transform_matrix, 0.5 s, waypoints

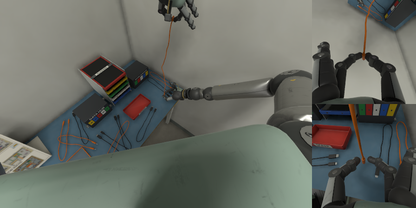R 555 -167 67, 50 65 -57, 80 -60 1, 16, tips 0 -18 145, 23 99 132, 0 16 146, -23 103 128. L 605 -174 532, 45 -24 -86, 44 90 -1, 3, tips 0 11 145, 23 -86 142, 0 -10 147, -23 -86 142. Base. Camera 120 -15 755, 47 -9 -88, -19 -98 0
right matrix: 0.342 0.796 0.499 0.555 0.461 -0.605 0.650 -0.167 0.819 0.007 -0.574 0.067; gripper: 0.016; thumb: 0.000 -0.018 0.145; index: 0.023 0.099 0.132; middle: 0.000 0.016 0.146; ring: -0.023 0.103 0.128
left matrix: -0.773 0.444 0.453 0.605 0.375 0.896 -0.238 -0.174 -0.512 -0.014 -0.859 0.532; gripper: 0.003; thumb: 0.000 0.011 0.145; index: 0.023 -0.086 0.142; middle: 0.000 -0.010 0.147; ring: -0.023 -0.086 0.142
base: 0.000 0.000 0.000

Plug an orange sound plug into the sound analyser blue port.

right matrix: 0.339 0.797 0.500 0.555 0.462 -0.604 0.650 -0.167 0.820 0.010 -0.573 0.068; gripper: 0.003; thumb: 0.000 -0.011 0.145; index: 0.023 0.103 0.129; middle: 0.000 0.009 0.146; ring: -0.023 0.102 0.129
left matrix: -0.773 0.444 0.453 0.605 0.375 0.896 -0.238 -0.174 -0.512 -0.014 -0.859 0.531; gripper: 0.000; thumb: 0.000 -0.004 0.138; middle: 0.000 0.013 0.135; ring: -0.023 -0.087 0.142
base: 0.000 0.000 -0.001
